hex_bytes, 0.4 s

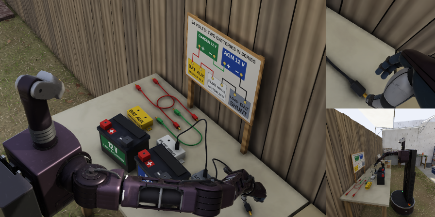R 318 1228 921, -6 100 6, 93 3 38, 38, tips 13 14 104, 20 64 106, 5 64 105, -8 34 55, -18 32 50. Base. Camera 2115, 0 65 76, 100 0 0

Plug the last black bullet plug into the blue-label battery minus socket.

8018298687A261F7AD871800800800800800800800800800800800800800800800800800800
